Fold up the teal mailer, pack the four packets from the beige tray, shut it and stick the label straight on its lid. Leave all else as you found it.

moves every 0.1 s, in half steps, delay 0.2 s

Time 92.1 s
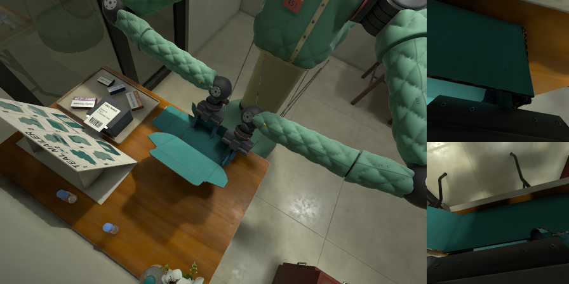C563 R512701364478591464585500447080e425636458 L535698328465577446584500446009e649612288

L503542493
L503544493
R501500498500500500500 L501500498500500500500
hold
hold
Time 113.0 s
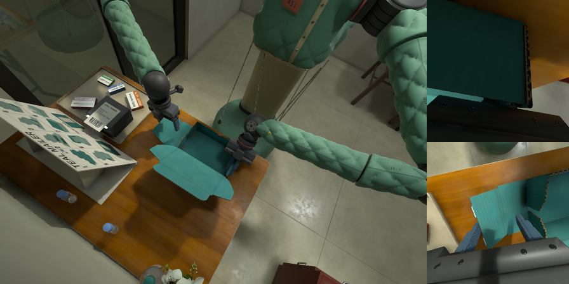C563 R477692365513599492585484450076e417619482 L538698317466574442586500449009e656610287

R448506533498500499460
R448508533500500500460
R453510529500500500460
R476522517
R502534501
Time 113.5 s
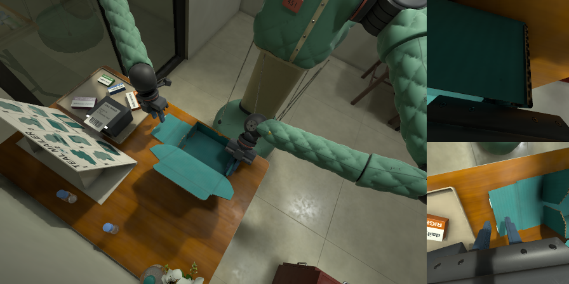C563 R465693372515598491585482450023e416614494 L538697317466574442586500449009e656609288

R512534494
R513526493
R516512493497500495500
R520500491492500488500
R522486489488500480500
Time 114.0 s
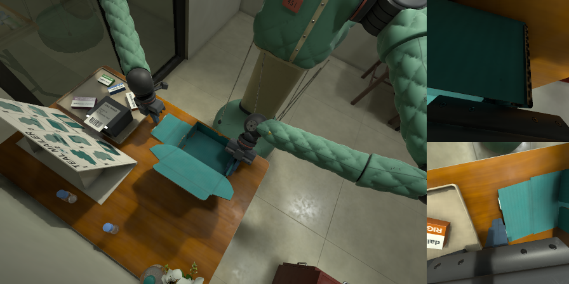C563 R463701373515598491585482450000e417617495 L538698317466574442586500449009e656609287

R524474489486500476500
R530472485484500475500
R535480482484500475500e502506504
R542496480483498473500e503512497
R536508480484500475500
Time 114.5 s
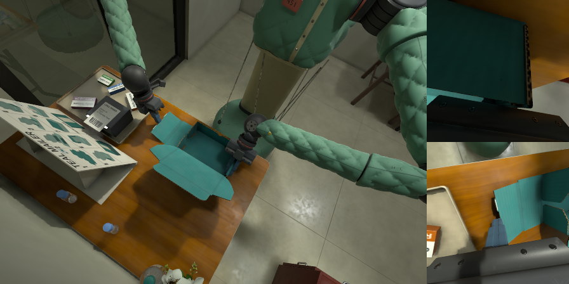C563 R466697371531593481580464452000e417616500 L538698317466574442586500449009e657609287

R532516482490500484500
R529516483495500493500
R527494486500500500500
R522464489503500505500
R526442487507500513500
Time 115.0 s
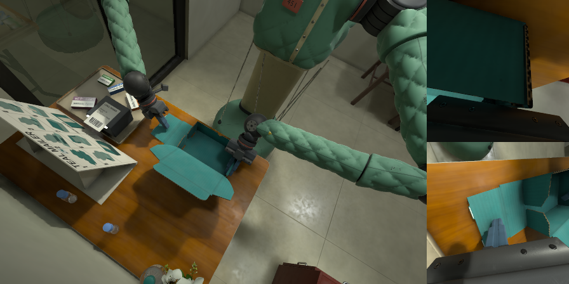C563 R475700366546584473573446457000e418620499 L538698317466574442586500449009e656610287

R531442484509500518500
R523462488506500512500
hold
hold
hold
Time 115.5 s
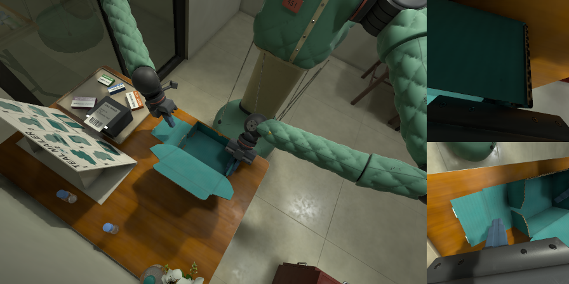C563 R482689362538590477577456454000e417618492 L538698317465574442586500449009e656610287

R474504520510500513500
R446512539517500527500
R432514546520500532500e494476498
R435518545521502535500e495482493
R444534537520502532500
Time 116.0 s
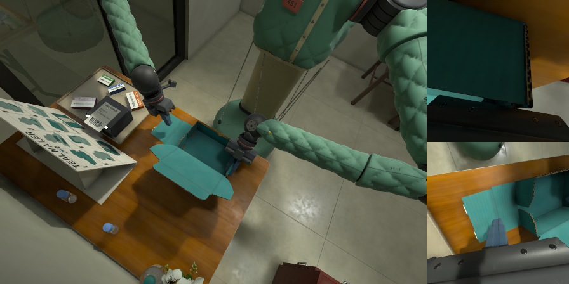C563 R476690366529594483581466452000e417617492 L538698317465574442586500449009e656609287

R462550528517500527500
R482548513512500517500
R502532501
R513514493498500499500
R518502491495500493500
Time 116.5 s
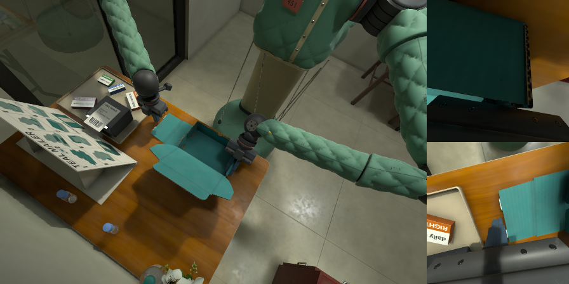C563 R463701375506600498585494448000e416616490 L538698317465574442586500449009e656609287

R515496494495500493500
R510492498495500493500
R511486496492500488500
R512480494488500480500
R516476493483500473500
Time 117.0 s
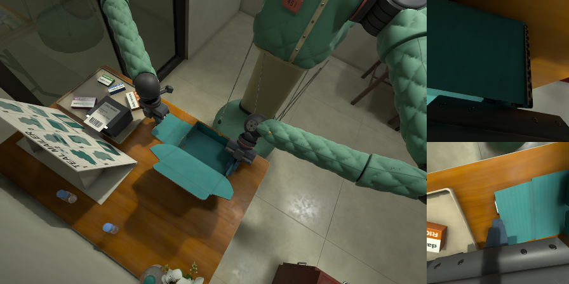C563 R465702373509599495585490448000e417617491 L538698317465574442586500449009e656609287

R520476491481500469500
R524476489481500469500
R528482484481500472500
R535496482483500473500
R538510479486500476500e504520495
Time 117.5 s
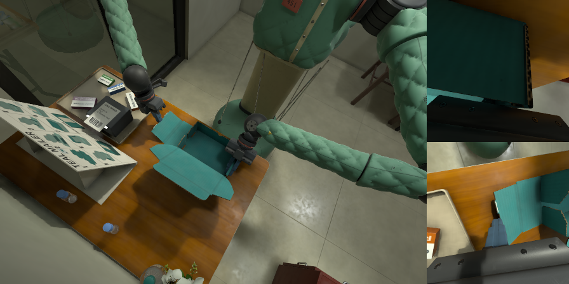C563 R467697372529594483581467451000e417615500 L538698317466574442586500449009e656609287

R536520480490500484500e504522483
R534520481493500492500e502520476
R535502485500500500500e501520470 L498502499
R535480485505500507500e498510465
R541462481508500512500
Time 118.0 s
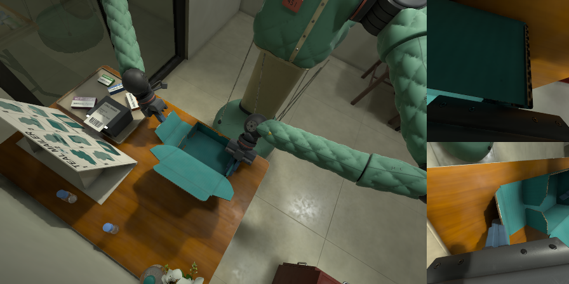C563 R474698367546584472572446457000e418618500 L538698317466574442586500449009e656609287

R546450478509498515500
R531462484507498511500
R514482496502500504500
hold
hold
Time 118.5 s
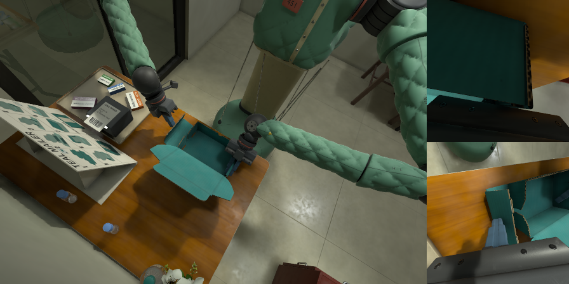C563 R482689363538590478577456454000e417617491 L538698317466574442586500449009e656609287

R503498500
R508494496
R519478489499502507500
R527466486498502512523
R526468487494502513500
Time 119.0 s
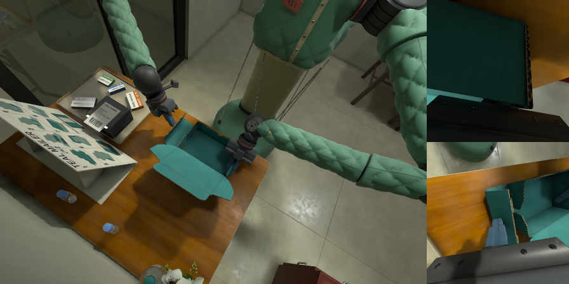C563 R482689363538590477577456453000e417617491 L538698317465574442586500449009e656609287

R521470486492504517540
R526464480490506522540
R534466474487506526540
R538488472483506525526
R537510473481504521500e506524461
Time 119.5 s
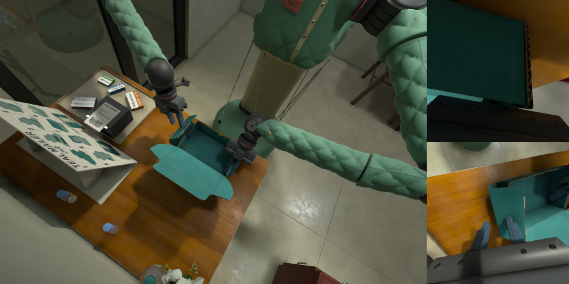C563 R488681359523593471581465453044e416617485 L538698317465574442586500448009e656609287

R533530478481504518500
R528536481483504517473
R528532481488504521500
R524518480492504522500
R513508487
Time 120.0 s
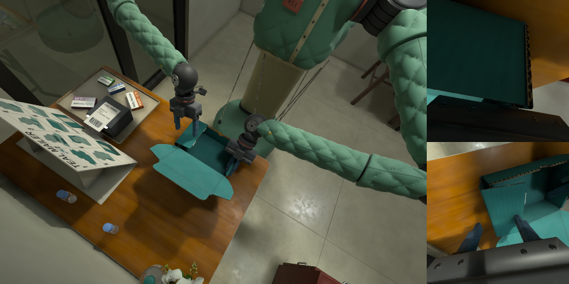C563 R496684352504590456585473454070e418623477 L538698317465574442586500448009e656609287

R505502497499502504500
hold
R502500501500500500497
R502500501500500500507
R500504497499500504515
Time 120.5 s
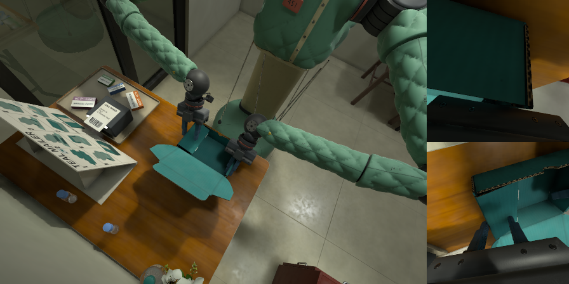C563 R499686350494588453586480453043e420628470 L538698317466574442586500449009e656609287

R496518489498504519500
R491532482498508532485
R488538477495510535500e521532442
R484534479492508532469
R475522490484504526500
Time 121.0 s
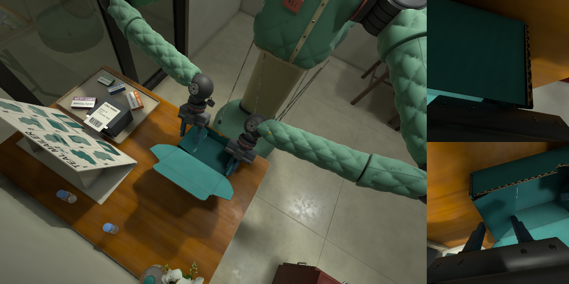C563 R498690347483586452586490451056e422632465 L538698317466574442586500449009e656609287

R478516498480500515500
R483522499
R490524500496500502493
R496524502
R496526502
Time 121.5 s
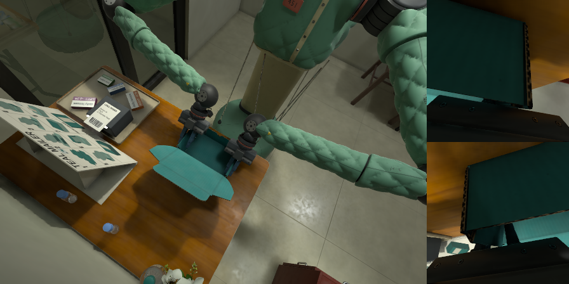C563 R493696345466575443585500448025e424636464 L538698317466574442586500450009e656610288

hold
R494518501497500503490
R494504501e498500499
R500494497
hold
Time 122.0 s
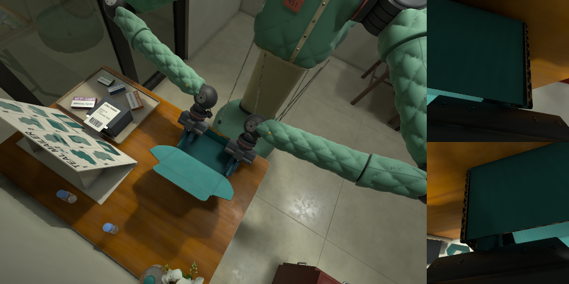C563 R493698345466576445585500448015e425637464 L538698317466574442586500450009e656610288

R500494497495500503497
hold
R501498498
R501508498
R501518498
